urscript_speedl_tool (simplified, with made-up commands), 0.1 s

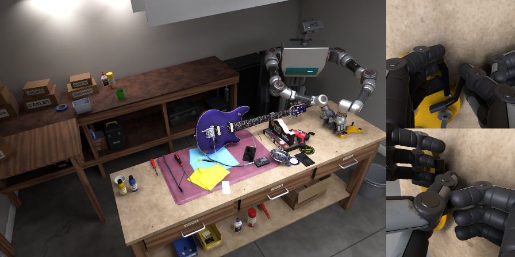R 994 1303 1628, 38 71 -59, -51 69 51, 0, tips 0 6 141, 23 10 107, 0 11 108, -23 11 109. L 983 1301 1590, 1 100 8, -32 -8 95, 22, tips 0 19 145, 23 -16 147, 0 -21 148, -23 -17 146. Base. Camera 1331, -4 60 80, 100 7 0

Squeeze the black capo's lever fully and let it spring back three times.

right: speedl(in_tool([-0.005, 0.011, -0.005, 0.00, 0.00, 0.00]), a=5)
right: rq_move(199)
right: set_thumb([0.000, -0.012, 0.002])
right: set_index([0.000, 0.000, 0.009])
right: set_middle([0.000, 0.000, 0.000])
right: set_ring([0.000, 0.000, 0.000])
left: speedl(in_tool([0.001, -0.003, -0.004, -0.01, 0.00, -0.03]), a=5)
left: rq_move(240)
left: set_thumb([0.000, 0.000, 0.000])
left: set_index([0.000, 0.000, 0.000])
left: set_middle([0.000, 0.011, 0.000])
left: set_ring([0.000, 0.000, 0.000])
set_base([0.000, 0.000, 0.00])
